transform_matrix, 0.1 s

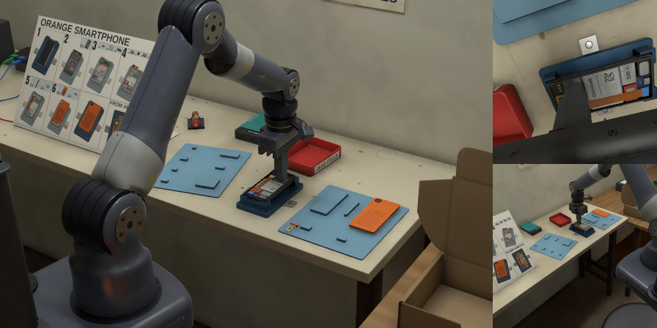R 574 83 47, 0 0 -100, -98 -20 0, 0. Camera -561 -1029 963, 59 64 -49, 72 -69 -4
matrix: 0.200 -0.980 0.002 0.574 -0.980 -0.200 -0.003 0.083 0.003 -0.002 -1.000 0.047; gripper: 0.000

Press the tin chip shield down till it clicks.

matrix: 0.200 -0.980 0.002 0.575 -0.980 -0.200 -0.004 0.082 0.004 -0.002 -1.000 0.059
